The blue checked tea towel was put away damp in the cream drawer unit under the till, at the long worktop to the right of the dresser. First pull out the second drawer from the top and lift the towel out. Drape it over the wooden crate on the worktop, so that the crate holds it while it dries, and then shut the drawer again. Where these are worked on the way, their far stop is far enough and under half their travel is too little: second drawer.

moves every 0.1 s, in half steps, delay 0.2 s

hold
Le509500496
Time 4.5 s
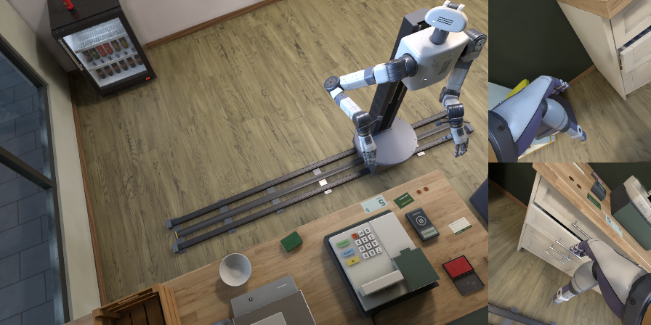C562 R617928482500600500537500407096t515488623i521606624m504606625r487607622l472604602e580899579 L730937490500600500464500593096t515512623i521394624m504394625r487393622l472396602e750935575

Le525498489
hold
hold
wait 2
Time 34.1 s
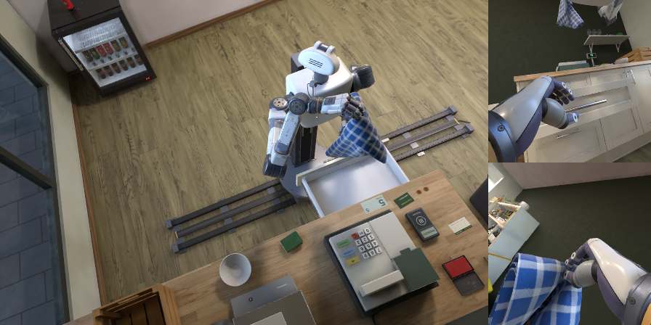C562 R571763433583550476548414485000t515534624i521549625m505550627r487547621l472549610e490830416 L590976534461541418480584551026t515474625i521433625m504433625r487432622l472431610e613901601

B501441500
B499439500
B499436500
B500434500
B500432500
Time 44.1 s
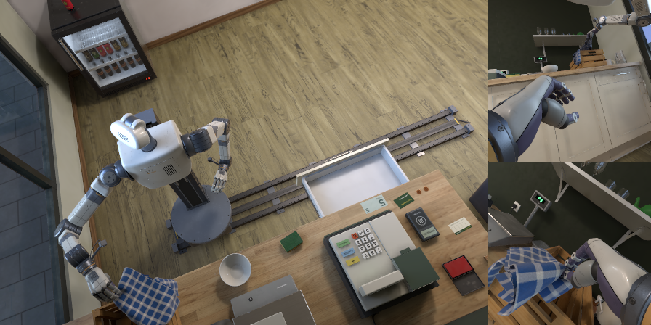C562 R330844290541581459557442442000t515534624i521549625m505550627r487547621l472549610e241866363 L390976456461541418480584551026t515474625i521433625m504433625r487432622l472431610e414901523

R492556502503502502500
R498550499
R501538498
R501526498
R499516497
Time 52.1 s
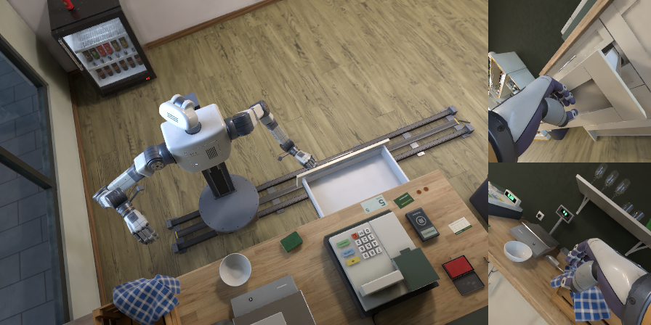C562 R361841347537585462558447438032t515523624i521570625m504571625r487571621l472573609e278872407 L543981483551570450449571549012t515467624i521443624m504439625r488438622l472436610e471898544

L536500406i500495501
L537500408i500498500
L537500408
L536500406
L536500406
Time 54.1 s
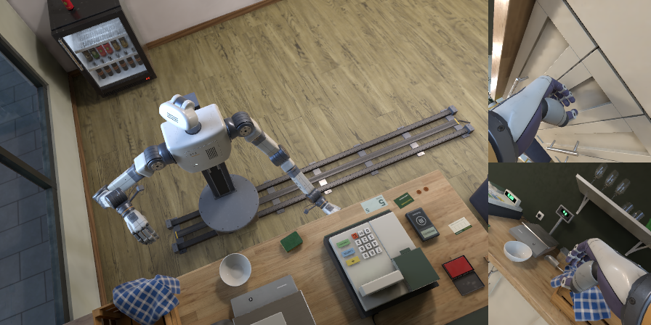C562 R361841347536585462558447438032t515523624i521570625m504571625r487571621l472573609e277872407 L577982396551570450450571549014t515467624i521439625m504438626r488438622l472436610e495915477

hold
hold
L490498510i500496502
L478496526i500495502
L466492547i500498501
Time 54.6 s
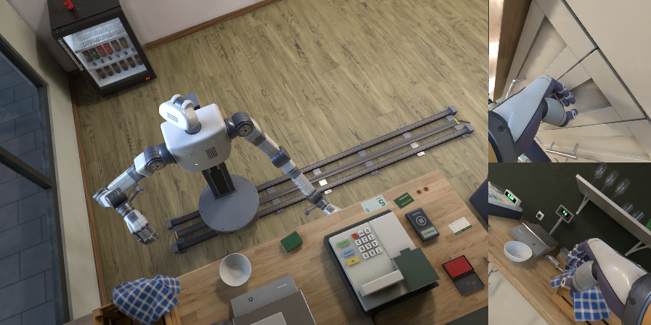C562 R361841347537585462558447438032t515523624i521570625m504571625r487571621l472573609e277872407 L578982395551570450450571549012t515467624i521442624m504438626r488438622l472436610e496915475

L457488558i500501499e462516589
L456488560
L462488554
L469492542
L478496529
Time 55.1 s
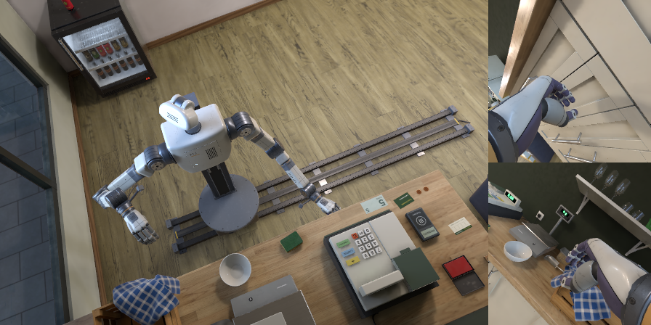C562 R361841347537585462558447438032t515523624i521570625m504571625r487571621l472573609e277872407 L569979407551571450450571549014t515467624i521439625m504438626r488438622l472436610e487919494

L489498515
hold
hold
hold
hold
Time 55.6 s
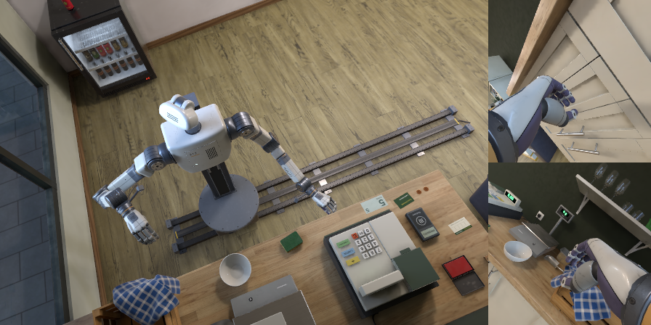C562 R361841347537585462558447438032t515523624i521570625m504571625r487571621l472573609e277872407 L564978413551570450450571549014t515467624i521439625m504438626r488438622l472436610e482919502

hold
hold
hold
hold
hold
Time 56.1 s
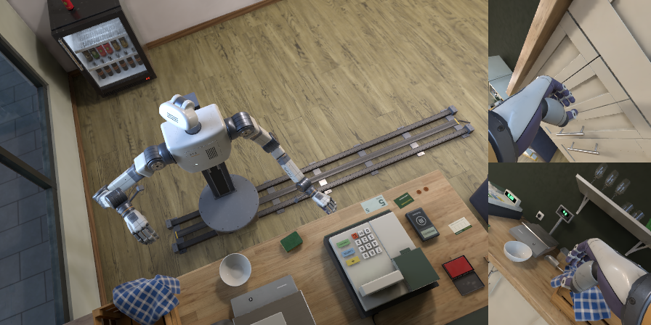C562 R361841347536585462558447438032t515523624i521570625m504571625r487571621l472573609e277872407 L564978413551570450450571549014t515467624i521439625m504438626r488438622l472436610e482919502

hold
hold
hold
hold
hold
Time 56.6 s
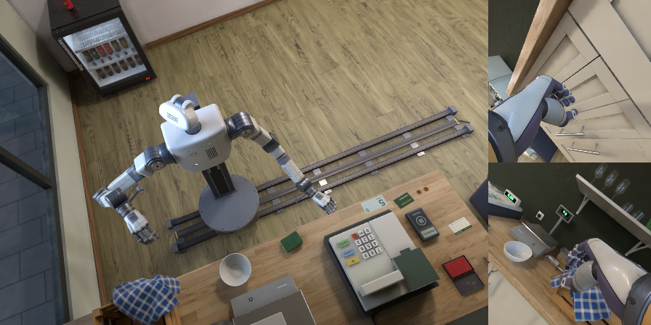C562 R361841347536585462558447438032t515523624i521570625m504571625r487571621l472573609e277872407 L564978413551570450450571549014t515467624i521439625m504438626r488438622l472436610e482919502

done
